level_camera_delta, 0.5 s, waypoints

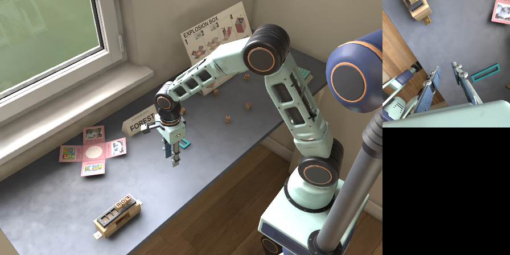R -69 989 832, -1 100 0, -56 -1 83, 36. Base. Camera 1108, 0 71 70, 100 0 0

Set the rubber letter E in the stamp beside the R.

R643500642500523499500 B500500500
